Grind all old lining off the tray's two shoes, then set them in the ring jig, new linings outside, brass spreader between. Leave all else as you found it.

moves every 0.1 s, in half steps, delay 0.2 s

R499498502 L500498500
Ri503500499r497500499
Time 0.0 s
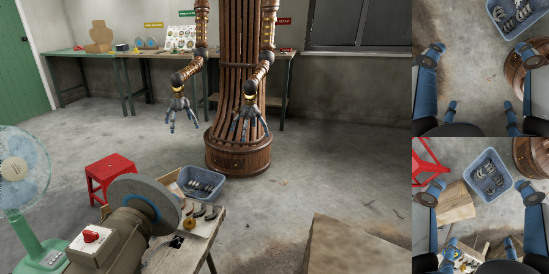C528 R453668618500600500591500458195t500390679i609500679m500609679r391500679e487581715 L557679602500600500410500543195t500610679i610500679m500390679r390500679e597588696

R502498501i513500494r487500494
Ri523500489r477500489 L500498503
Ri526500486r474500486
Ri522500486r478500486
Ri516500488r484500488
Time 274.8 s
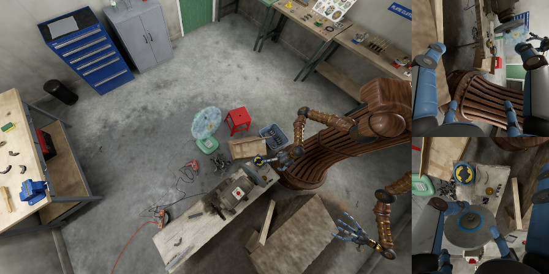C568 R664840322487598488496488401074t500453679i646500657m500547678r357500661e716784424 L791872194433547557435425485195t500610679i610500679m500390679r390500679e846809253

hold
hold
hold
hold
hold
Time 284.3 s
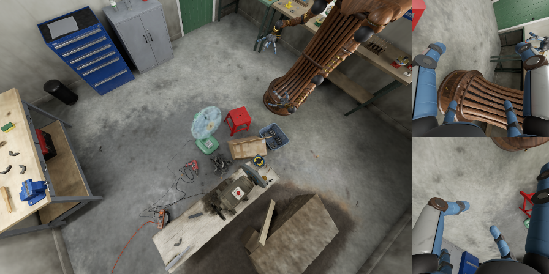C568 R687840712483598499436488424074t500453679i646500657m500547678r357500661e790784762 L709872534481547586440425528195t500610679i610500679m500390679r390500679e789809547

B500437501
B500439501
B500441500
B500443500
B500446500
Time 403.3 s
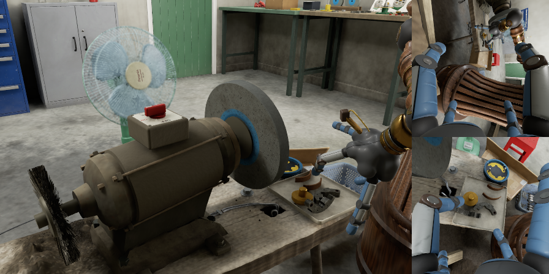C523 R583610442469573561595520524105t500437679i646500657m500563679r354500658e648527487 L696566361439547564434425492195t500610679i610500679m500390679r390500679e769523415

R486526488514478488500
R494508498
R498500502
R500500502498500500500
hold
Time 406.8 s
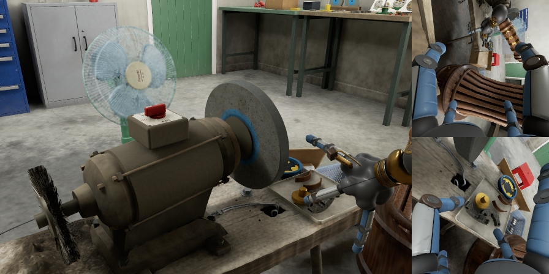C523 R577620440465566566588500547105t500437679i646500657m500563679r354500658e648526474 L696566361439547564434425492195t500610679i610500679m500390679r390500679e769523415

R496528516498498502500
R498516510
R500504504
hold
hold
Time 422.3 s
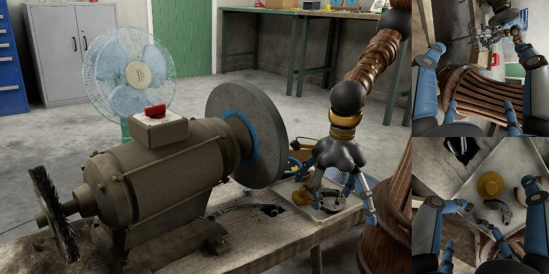C523 R583629448500600500586501551090t500446679i624500673m500556679r376500673e645523525 L696566361439547564434425492195t500610679i610500679m500390679r390500679e769523415

R498510508r497500499
R498512506i502500499r498500499
R498508504500500500500
hold
hold
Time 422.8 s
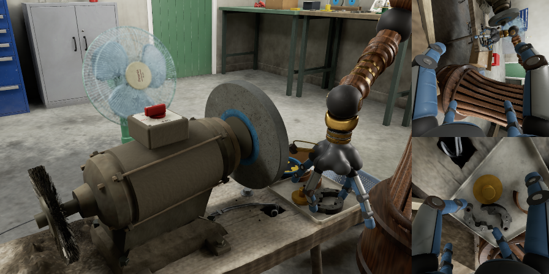C523 R583632450500600500586500551090t500446679i628500671m500556679r372500671e645524525 L696566361439547564434425492195t500610679i610500679m500390679r390500679e769523415

hold
hold
hold
hold
hold
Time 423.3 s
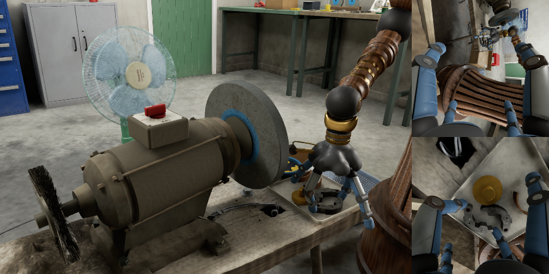C523 R583632450500600500586500551090t500446679i628500671m500556679r372500671e645524525 L696566361439547564434425492195t500610679i610500679m500390679r390500679e769523415

hold
hold
hold
hold
hold
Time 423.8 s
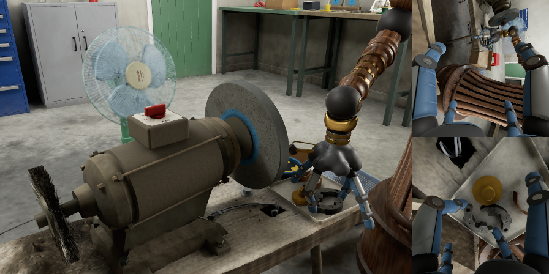C523 R583632450500600500586500551090t500446679i628500671m500556679r372500671e645524525 L696566361439547564434425492195t500610679i610500679m500390679r390500679e769523415

hold
hold
hold
hold
hold
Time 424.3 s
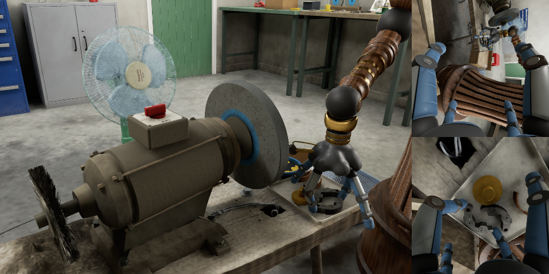C523 R583632450500600500586500551090t500446679i628500671m500556679r372500671e645524525 L696566361439547564434425492195t500610679i610500679m500390679r390500679e769523415

hold
hold
hold
hold
hold
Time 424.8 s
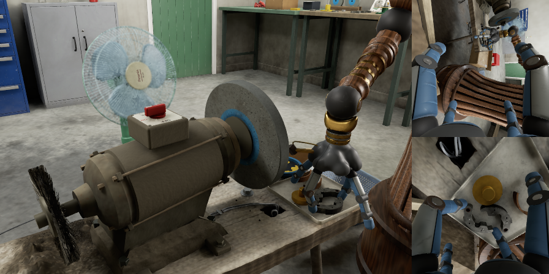C523 R583632450500600500586500551090t500446679i628500671m500556679r372500671e645524525 L696566361439547564434425492195t500610679i610500679m500390679r390500679e769523415

hold
hold
hold
hold
hold
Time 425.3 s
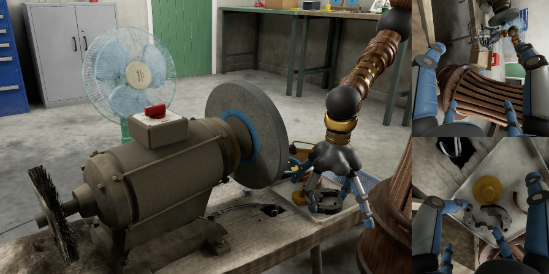C523 R583632450500600500586500551090t500446679i628500671m500556679r372500671e645524525 L696566361439547564434425492195t500610679i610500679m500390679r390500679e769523415

hold
hold
hold
hold
hold
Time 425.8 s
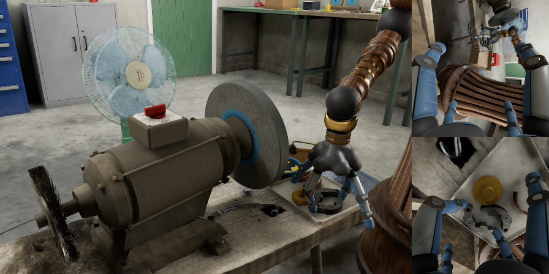C523 R583632450500600500586500551090t500446679i628500671m500556679r372500671e645524525 L696566361439547564434425492195t500610679i610500679m500390679r390500679e769523415

hold
hold
hold
hold
hold
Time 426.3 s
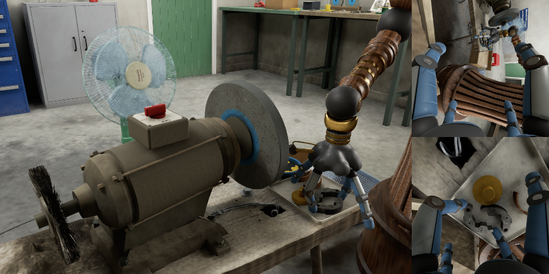C523 R583632450500600500586500551090t500446679i628500671m500556679r372500671e645524525 L696566361439547564434425492195t500610679i610500679m500390679r390500679e769523415

hold
hold
hold
hold
hold
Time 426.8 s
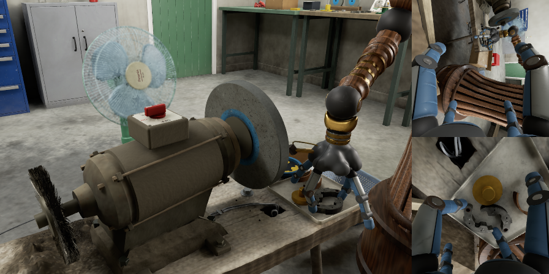C523 R583632450500600500586500551090t500446679i628500671m500556679r372500671e645524525 L696566361439547564434425492195t500610679i610500679m500390679r390500679e769523415

hold
hold
Rt500507498i502500498m500490498r498500498
Rt500516495m500478494
Rt500526491i499500500m500464487r501500500
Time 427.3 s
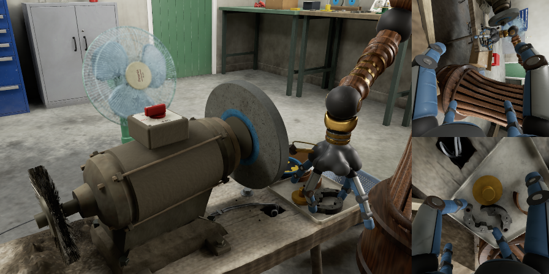C523 R583632450500600500586500551090t500446679i628500671m500556679r372500671e645524525 L696566361439547564434425492195t500610679i610500679m500390679r390500679e769523415

R500496500t500530489i494500504m500458483r506500504
R502480500i493500504r506500504
R504458502i492500504m500458483r507500504
R512432508i493500504r508500504
R520416516500502500500i494500503
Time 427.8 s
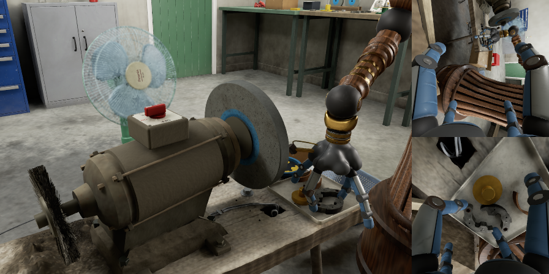C523 R583629450500600500586500551087t500448678i623500673m500555678r376500673e645523527 L696566361439547564434425492195t500610679i610500679m500390679r390500679e769523415

R518404528500510498500
R508398538500524498500
R491396548502544496500
R475394558504560496500i499500501r502500501
R465392564504566496500
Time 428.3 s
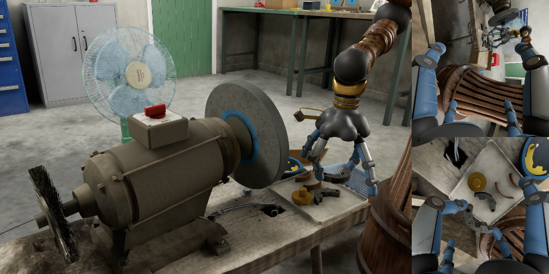C523 R586605457500600500592501539087t500448678i617500676m500555678r383500676e649519539 L696566361439547564434425492195t500610679i610500679m500390679r390500679e769523415

R465392566506568496500
R465394566506568496500
R467398562506566498500
R475424546506548498500
R484454528504530498500
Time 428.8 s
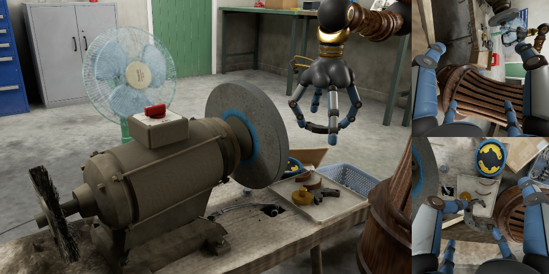C523 R576574475503600502596498473087t500448678i616500677m500555678r384500677e656520536 L696566361439547564434425492195t500610679i610500679m500390679r390500679e769523415

R490470520504520498500
R492472520504518500500
R492470518502518500500e486498502
R492470518502518500500e466486536
R490470518502518500500e451474565
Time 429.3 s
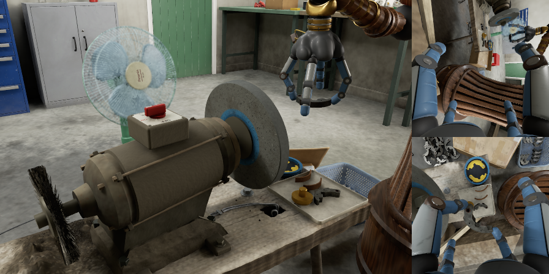C523 R573565481505600504588498453087t500448678i616500677m500555678r384500677e655521532 L696566361439547564434425492195t500610679i610500679m500390679r390500679e769523415

R486464522502522500500e439464579
R484454526502528500500e433456583
R482450528502530500500e433452579
R482450528502530500500e437450569
R472450522502530500500e433452557
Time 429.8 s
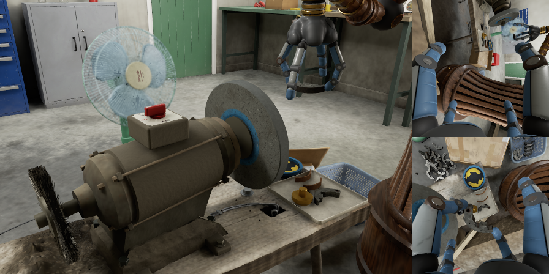C523 R570555487506600506576499435087t500448678i616500677m500555678r384500677e639511552 L696566361439547564434425492195t500610679i610500679m500390679r390500679e769523415

R454450507502530502500e412454537
R438452493502530502500e400456521
R428464475502522500500e400466495
R421482455e406480467
R419498441e394464473
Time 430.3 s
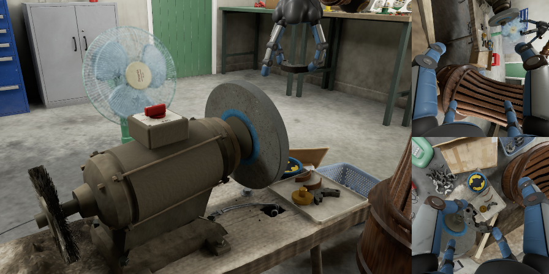C523 R557542489507600507555502416087t500448678i616500677m500555678r384500677e615500559 L696566361439547564434425492195t500610679i610500679m500390679r390500679e769523415

R417506435e374428491
R423514443e394432489
R450534465498500504500e450472481
R476546482e490504484
R488534492
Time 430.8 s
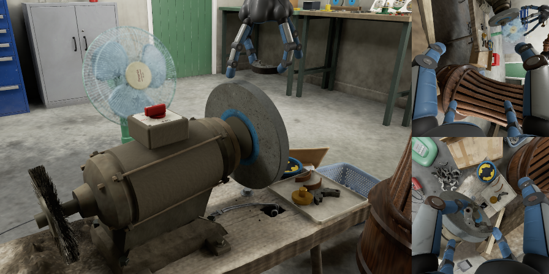C523 R535545473509599507553502415087t500448678i616500677m500555678r384500677e588487553 L696566361439547564434425492195t500610679i610500679m500390679r390500679e769523415

R492516496
R498506498
hold
hold
hold
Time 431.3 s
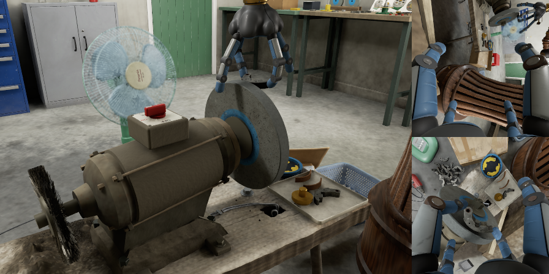C523 R532551471507600507553502415087t500448678i616500677m500555678r384500677e588489551 L696566361439547564434425492195t500610679i610500679m500390679r390500679e769523415

hold
R502496500
hold
R504494500
hold
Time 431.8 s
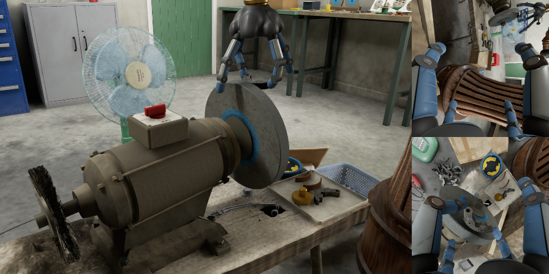C523 R533551471507600506553502415087t500448678i616500677m500555678r384500677e588489551 L696566361439547564434425492195t500610679i610500679m500390679r390500679e769523415

hold
hold
hold
hold
hold
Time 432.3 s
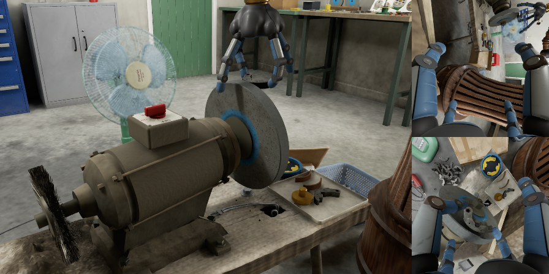C523 R533550471507600506553502415087t500448678i616500677m500555678r384500677e588489551 L696566361439547564434425492195t500610679i610500679m500390679r390500679e769523415

hold
hold
hold
hold
hold
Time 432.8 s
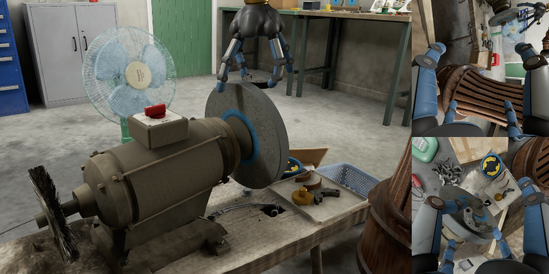C523 R533550471507600507553502415087t500448678i616500677m500555678r384500677e588489551 L696566361439547564434425492195t500610679i610500679m500390679r390500679e769523415

hold
hold
hold
hold
hold
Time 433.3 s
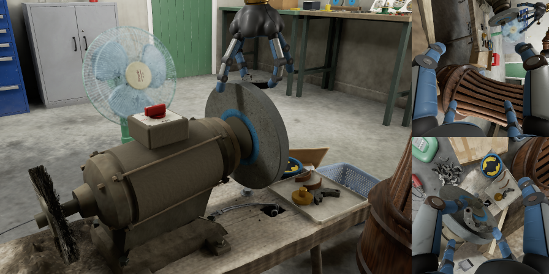C523 R533550471507600506553502415087t500448678i616500677m500555678r384500677e588489551 L696566361439547564434425492195t500610679i610500679m500390679r390500679e769523415

hold
hold
hold
hold
hold
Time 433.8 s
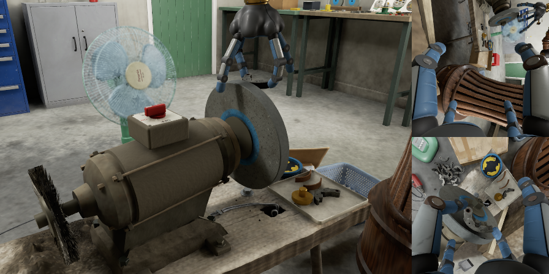C523 R533550471507600506553502415087t500448678i616500677m500555678r384500677e588489551 L696566361439547564434425492195t500610679i610500679m500390679r390500679e769523415

hold
hold
hold
hold
hold
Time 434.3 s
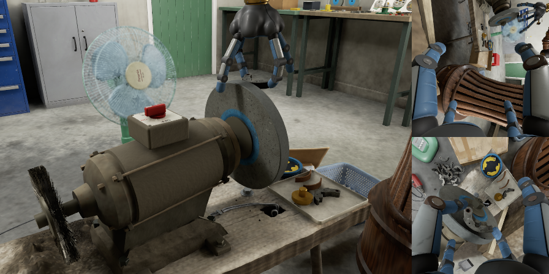C523 R533550471507600506553502415087t500448678i616500677m500555678r384500677e588489551 L696566361439547564434425492195t500610679i610500679m500390679r390500679e769523415

hold
hold
hold
hold
hold
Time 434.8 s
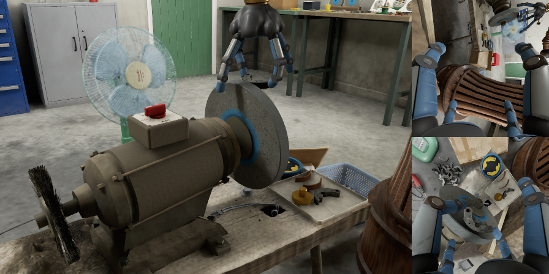C523 R533550471507600506553502415087t500448678i616500677m500555678r384500677e588489551 L696566361439547564434425492195t500610679i610500679m500390679r390500679e769523415

hold
hold
hold
hold
hold
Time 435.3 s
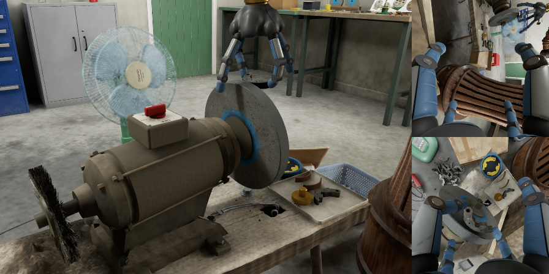C523 R533550471507600506553502415087t500448678i616500677m500555678r384500677e588489551 L696566361439547564434425492195t500610679i610500679m500390679r390500679e769523415

hold
R502498500498500502500
R500500498494498506500
R500500496490498510500
R500498498
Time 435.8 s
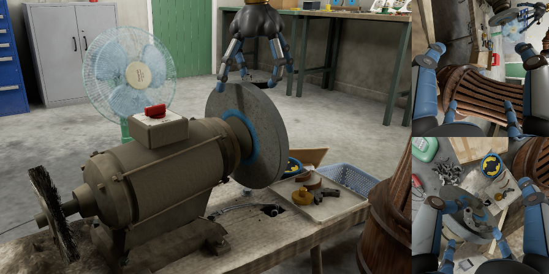C523 R533551471505600505554501416087t500448678i616500677m500555678r384500677e589489552 L696566361439547564434425492195t500610679i610500679m500390679r390500679e769523415

R502498500498500504500
hold
hold
hold
hold
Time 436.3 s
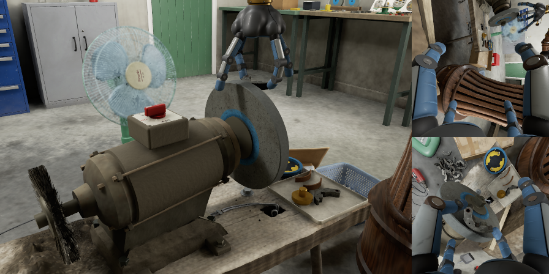C523 R532551470502600502554501416087t500448678i616500677m500555678r384500677e592490553 L696566361439547564434425492195t500610679i610500679m500390679r390500679e769523415

R500496500
R498496498
hold
R500498498
hold
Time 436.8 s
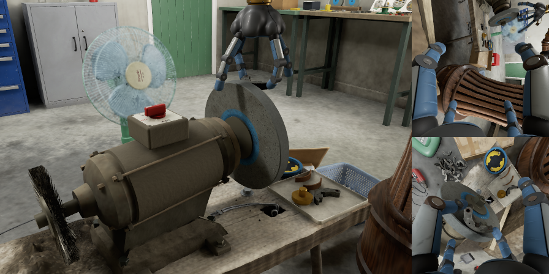C523 R532551470502600502554501416087t500448678i616500677m500555678r384500677e591490553 L696566361439547564434425492195t500610679i610500679m500390679r390500679e769523415

R500496500
R500496500
hold
hold
hold
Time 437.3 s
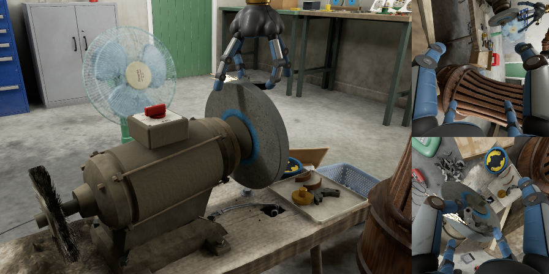C523 R531551470502600502554501416087t500448678i616500677m501555678r384500677e591490553 L696566361439547564434425492195t500610679i610500679m500390679r390500679e769523415

hold
hold
hold
hold
hold
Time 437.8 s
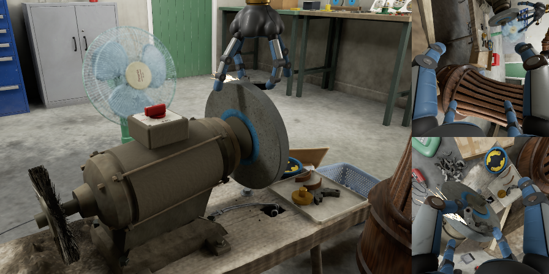C523 R531551470502600502554501416087t500448678i616500677m501555678r384500677e591490553 L696566361439547564434425492195t500610679i610500679m500390679r390500679e769523415

R508496504
R512496506
R510496506
hold
hold
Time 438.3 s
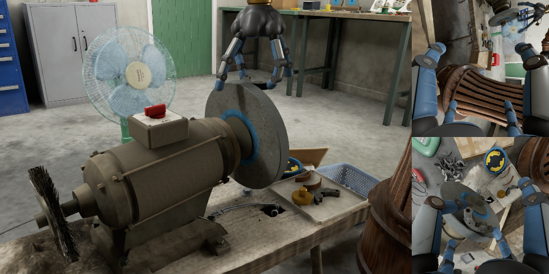C523 R532551470502600502554501416087t500448678i616500677m501555678r384500677e592490554 L696566361439547564434425492195t500610679i610500679m500390679r390500679e769523415

hold
hold
hold
hold
hold
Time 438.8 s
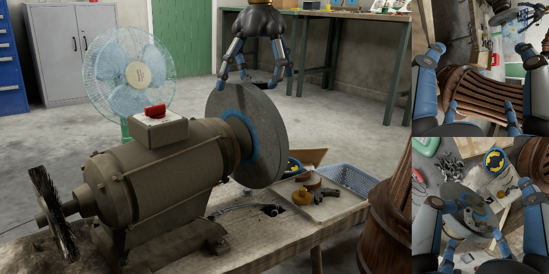C523 R533551470502600502554501416087t500448678i616500677m500555678r384500677e592490554 L696566361439547564434425492195t500610679i610500679m500390679r390500679e769523415

hold
hold
hold
hold
hold
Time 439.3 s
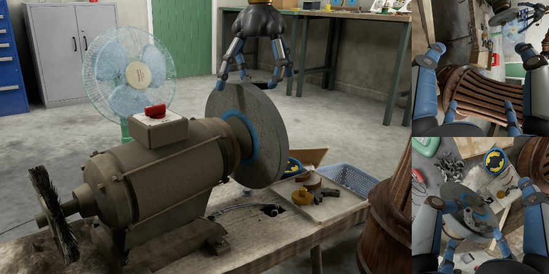C523 R533551471502600502554501416087t500448678i616500677m500555678r384500677e592490554 L696566361439547564434425492195t500610679i610500679m500390679r390500679e769523415

hold
hold
hold
hold
hold
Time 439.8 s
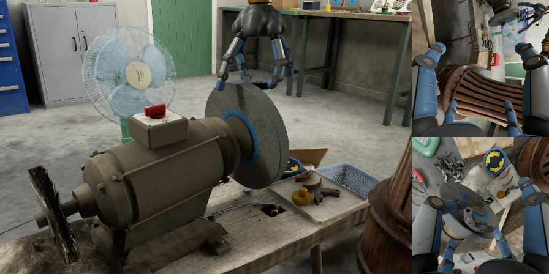C523 R533551471502600502554501416087t500448678i616500677m500555678r384500677e592490554 L696566361439547564434425492195t500610679i610500679m500390679r390500679e769523415

hold
hold
hold
hold
hold
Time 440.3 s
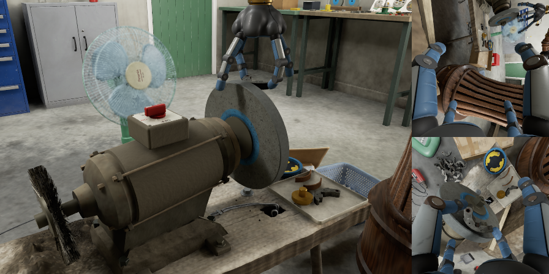C523 R533551471502600502554501416087t500448678i616500677m500555678r384500677e592490554 L696566361439547564434425492195t500610679i610500679m500390679r390500679e769523415

hold
hold
hold
hold
hold
